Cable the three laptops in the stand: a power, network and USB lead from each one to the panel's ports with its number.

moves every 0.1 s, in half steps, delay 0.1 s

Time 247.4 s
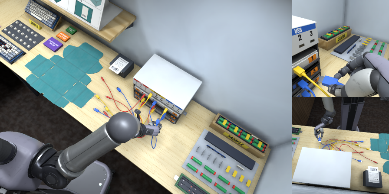C563 R528741336531571563590500456004t511528605i513552605m506538552r492536547e490642295

R524456568500528500500t502518493i503483493
R514474542500518500500t503520492i503481492
R506486519t503517493i503483493
R502494505t502510497i501490497
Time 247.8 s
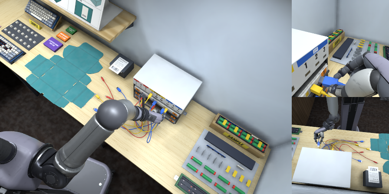C563 R533734347540572557582500443003t510529604i513551605m506538552r492536547e483639303

hold
hold
hold
hold
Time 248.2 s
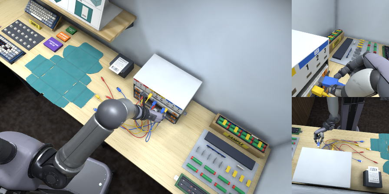C563 R533734347541571557582500442004t510528604i513552605m506538552r492536547e482638304

hold
R500500504504506505500
R504502509507512508500
R507504513509518512500
